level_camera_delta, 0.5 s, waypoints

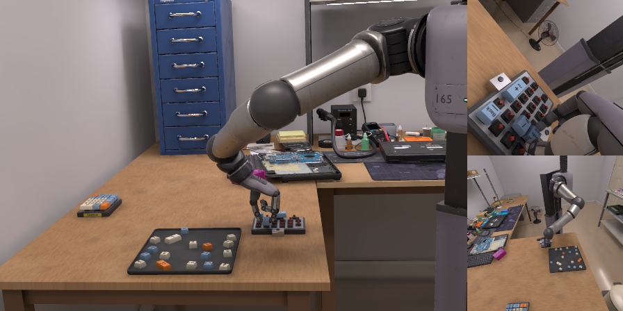R 58 428 1250, 0 100 0, 99 0 -11, 7, tips 13 24 105, 13 51 106, 6 37 59, -8 34 52. Base. Camera 464, -1 21 98, 100 5 0

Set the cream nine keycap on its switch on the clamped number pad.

R470480480501528500511t500493500i500509500m500500502r500500503 B500500500
